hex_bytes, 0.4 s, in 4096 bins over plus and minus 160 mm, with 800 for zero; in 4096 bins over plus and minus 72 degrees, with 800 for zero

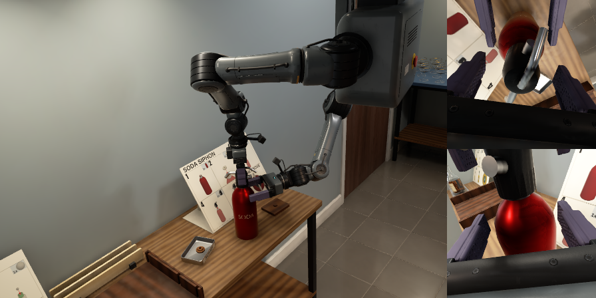R 13 789 1261, -97 9 -22, -22 0 98, 94. L -9 712 1257, 0 100 0, 1 0 -100, 94. Base. Camera 1768, -5 43 90, 99 11 0

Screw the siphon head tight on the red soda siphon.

8717FA4CF7FD6D080600088C89346C8637967FE009800800800
